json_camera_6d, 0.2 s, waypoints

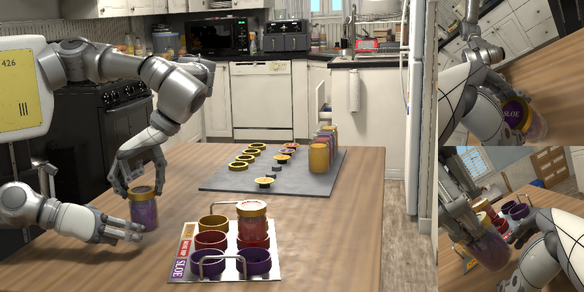R -195 173 1123, 70 27 66, 65 16 -74, 62, tips 12 12 133, 25 90 136, 6 90 135, -11 46 61. L -165 93 1119, 6 97 25, 100 -5 -4, 52, tips 13 -17 134, 26 -84 135, 7 -86 136, -11 -46 61. Base. Camera 484, -6 -97 -25
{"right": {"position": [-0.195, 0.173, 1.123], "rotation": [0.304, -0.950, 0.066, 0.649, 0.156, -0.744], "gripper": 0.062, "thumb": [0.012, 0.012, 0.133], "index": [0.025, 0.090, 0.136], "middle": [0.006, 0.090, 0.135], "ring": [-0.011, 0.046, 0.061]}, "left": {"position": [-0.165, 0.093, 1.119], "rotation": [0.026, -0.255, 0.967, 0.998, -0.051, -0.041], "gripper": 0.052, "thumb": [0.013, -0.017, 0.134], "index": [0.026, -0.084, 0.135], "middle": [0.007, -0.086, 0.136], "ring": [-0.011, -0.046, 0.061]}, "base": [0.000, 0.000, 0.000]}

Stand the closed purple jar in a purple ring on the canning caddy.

{"right": {"position": [-0.217, 0.179, 1.105], "rotation": [0.305, -0.950, 0.066, 0.651, 0.157, -0.742], "gripper": 0.078, "thumb": [0.011, 0.004, 0.133], "index": [0.025, 0.101, 0.134], "middle": [0.007, 0.100, 0.135], "ring": [-0.011, 0.044, 0.067]}, "left": {"position": [-0.127, 0.079, 1.088], "rotation": [-0.341, -0.220, 0.914, 0.938, -0.140, 0.317], "gripper": 0.037, "thumb": [0.015, -0.057, 0.122], "index": [0.024, -0.064, 0.131], "middle": [0.006, -0.065, 0.130], "ring": [-0.011, -0.045, 0.061]}, "base": [0.000, 0.000, 0.000]}
